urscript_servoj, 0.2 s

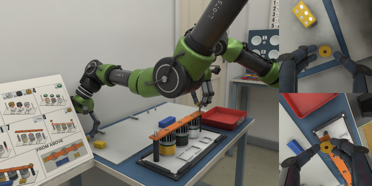R joints -38 -9 130 -36 -97 -130, 386 -73 125, 0 0 -100, -91 41 0, 21, tips 0 -19 145, 12 19 146, -12 19 146. L joints -3 29 65 -36 -75 -113, 685 248 29, 0 -1 -100, 50 87 -1, 35, tips 0 26 145, 12 -26 146, -12 -26 146. Torso joints 650. Base. Camera 2 701 375, 64 -73 -24, -75 -66 -4
servoj([-0.6707, -0.1643, 2.2683, -0.6215, -1.6955, -2.2634]) # right
rq_move(212) # right
set_thumb([0.000, -0.019, 0.145]) # right
set_index([0.012, 0.019, 0.146]) # right
set_middle([-0.012, 0.019, 0.146]) # right
servoj([-0.0526, 0.5034, 1.1285, -0.6252, -1.3158, -1.9731]) # left
rq_move(185) # left
set_thumb([0.000, 0.026, 0.145]) # left
set_index([0.012, -0.026, 0.146]) # left
set_middle([-0.012, -0.026, 0.146]) # left
set_torso([0.650])
set_base([0.000, 0.000, 0.0000])

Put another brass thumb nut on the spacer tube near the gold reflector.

servoj([-0.6733, -0.1654, 2.2619, -0.6219, -1.6905, -2.2573]) # right
rq_move(242) # right
set_thumb([0.000, -0.014, 0.143]) # right
set_index([0.012, 0.015, 0.145]) # right
set_middle([-0.012, 0.012, 0.144]) # right
servoj([-0.0515, 0.5053, 1.1044, -0.6277, -1.2965, -1.9606]) # left
rq_move(183) # left
set_thumb([0.000, 0.027, 0.145]) # left
set_index([0.012, -0.026, 0.147]) # left
set_middle([-0.012, -0.026, 0.147]) # left
